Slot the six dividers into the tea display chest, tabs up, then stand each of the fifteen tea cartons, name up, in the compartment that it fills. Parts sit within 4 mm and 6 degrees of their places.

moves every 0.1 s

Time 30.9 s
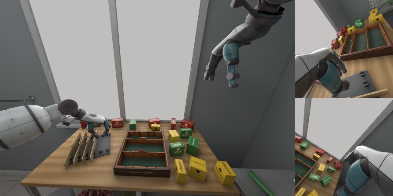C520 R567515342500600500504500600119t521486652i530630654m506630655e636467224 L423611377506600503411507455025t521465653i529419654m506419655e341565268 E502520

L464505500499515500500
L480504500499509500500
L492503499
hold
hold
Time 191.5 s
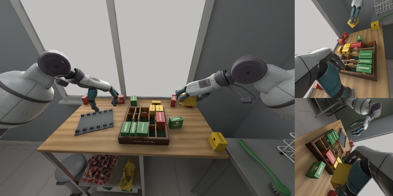C532 R555572360502581559400500503066t522514653i530599655m506601655e659562260 L446578350500600500421500439066t522485653i530399655m505399654e352585276 E502532

R513506506502497501500
R521511510504495501500
R527517512506493501500
R531525515507491501500
R533532516508489501500
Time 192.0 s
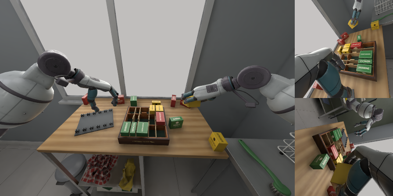C532 R564578365495577564400498494066t522514653i530599655m506601655e662565251 L446578350500600500421500439066t522485653i530399655m505399654e352585276 E502532

R532538515509489501500
R529543513509489501500
R523547511509489501500e501514487
R518549508509489501500e499516491
R513548506508490501500e497519495
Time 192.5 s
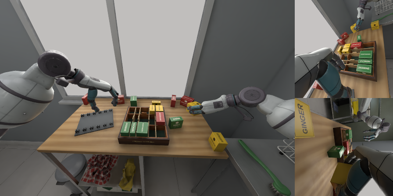C532 R579602373477564573404499472066t522514653i530599655m506601654e663572243 L446578350500600500421500439066t522485653i530399655m505399654e352585276 E502532

R508545503507491501500e496520496
R504536502506494500500
R503527501504496500500
R501518500503497500500
R500511500502498500500
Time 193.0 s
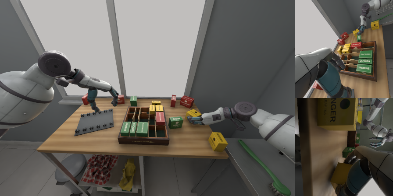C532 R581620374468557576408501461066t522514653i530599655m506601654e661581242 L446578350500600500421500439066t522485653i530399655m505399654e352585276 E502532

R500505500
R500502500
hold
hold
R500499500t500512499i500492499m500495499
Rt500501500i500499500m500499500
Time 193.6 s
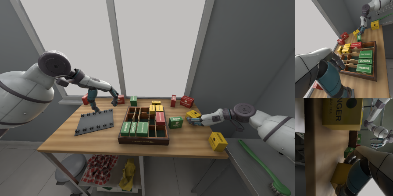C532 R581621375468556576408501460067t522513653i530600654m506601654e661582242 L446578350500600500421500439066t522485653i530399655m505399654e352585276 E502532

Rt500499500i500501500m500501500
hold
R500500500t500501500i500501500m500501500
Rt499500500i500501500m500501500
R500499499t500496500i500505500m500505500
R501497497t499492500i500510500m500509500
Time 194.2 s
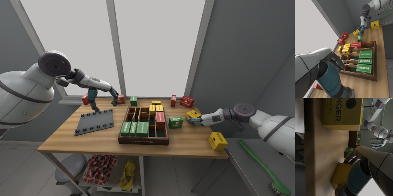C532 R581621374468556576408501460076t522509654i530605655m506606655e661582242 L446578350500600499421500439066t522485653i530399655m505399654e352585276 E502532

R504491492t499490500i500512500m500510500
R506485488t499492500i500509500m500508500
R509479486498500501500t500496500
R511475487495502502500
R512474493488507504500e506480497
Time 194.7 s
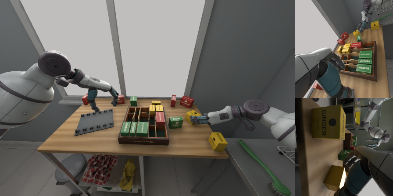C532 R586611368469559574407497463095t521500654i530616655m506615655e665575236 L446578350500600500421500439066t522485653i530399655m505399654e352585276 E502532

R511475500479511507500e503484505
R510478508469516511500e497493518
R509482516461521514500e492499529
R509488522457524515500e489501536
R508492525455525515500e486502539
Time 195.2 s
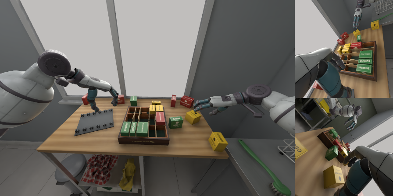C532 R591602373470589534407465510095t522500654i530616655m506615655e663571247 L446577350500600500421500439066t522485653i530399655m505399654e352584276 E502532

R507497526454525516500e484502540
R506501527454525516500e483501537
R504508525455525515500
R503511523456525514500
R502515518460523513500
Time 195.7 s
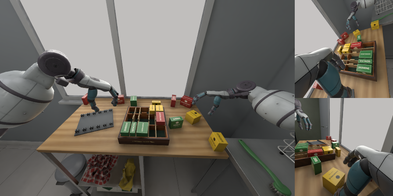C532 R593604383446581477436479574095t522500654i530616655m506615655e653573266 L446577350500600500421500439066t522485653i530399655m505399654e352584276 E502532

R501515512466520511500e491503514
R499514506476514508500e495502507
R499510502486509505500
R498507500494504502500
R500504500498502500500
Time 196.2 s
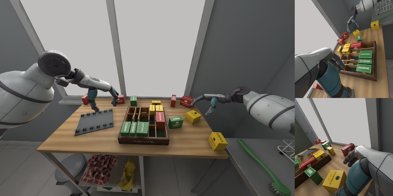C532 R591609386432564464452499588095t522500654i530616655m506615655e650575271 L446578350500600500421500439066t522485653i530399655m505399654e352585276 E502532

R500501500
R500501500500500500500
hold
hold
hold
R498501498i500499500m500498500
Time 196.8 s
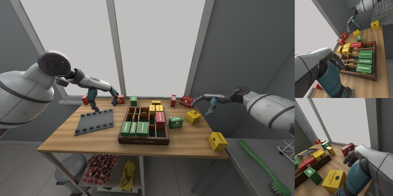C532 R592609386432564464452499588095t522500654i530616655m506615655e650575271 L446578350500600500421500439066t522485653i530399655m505399654e352585276 E502532

R496504497t500504500i500495500m500495500
R490511494500501500500
R484517491i500496500
R481519489500501500500t500499500i500499500
R481517489t500504500i500497500m500498500
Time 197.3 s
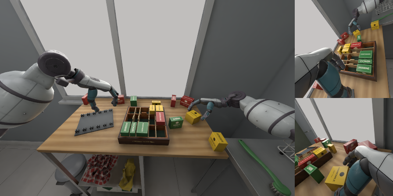C532 R584616381432564465453499589087t522503654i530611655m506611655e651577267 L446578350500600499421500439066t522485653i530399655m505399654e352585276 E502532

R487513492500501500500t499500500i500499500m500499500
R493507495t500499500
Rt500501500i500501500
R499501500
hold
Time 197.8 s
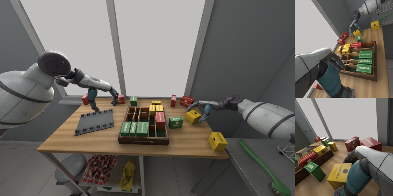C532 R582619380432564465454499589084t522505654i530610655m506610655e652579265 L446578350500600500421500439066t522485653i530399655m505399654e352585276 E502532

hold
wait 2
R500499499t500502500i500497500m500497500
Rt500506500i500493500m500493500
Rt500509500i500490500m500490500
Rt500510500i500490500m500489500
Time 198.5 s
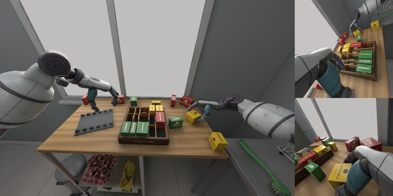C532 R582619380432564465454499589068t522513654i530601655m506601655e652579265 L446578350500600500421500439066t522485653i530399655m505399654e352585276 E502532

R500501501t500510500i500495500m500495500
Rt500498500i500499500m499500500
Rt500507499i500495499m500498499
R500500500t500516499i500489499m500494499
R500499500t501524497i500486498m500492498
R500497500
R500493500501500499500t501525496i499483498m500490498e503493499
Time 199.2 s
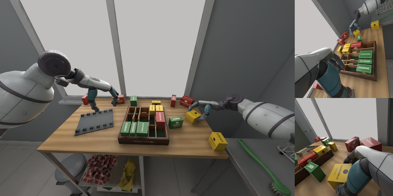C532 R581619380432564465454499589062t522516653i530598654m506598654e652579265 L446578350500600499421500439066t522485653i530399655m505399654e352585276 E502532

R499489500502500496500
R498486499505500490500
R496485498508500484500t502524497i500484498
R495484497512501478500
R493485497515500472500t501523497i500485498
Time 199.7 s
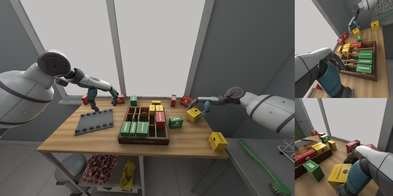C532 R581613379448581474454500589061t521516653i530597655m506598654e656570263 L446577350500600499421500439066t522485653i530399655m505399654e352584276 E502532

R492487497517500468500
R490490497517500467500t501522497i500486498m500491499e505476498
R490494497517500467500t501521497e502480502
R490497497517500467500
R490501496517500467500t501520497i500487498m501492498
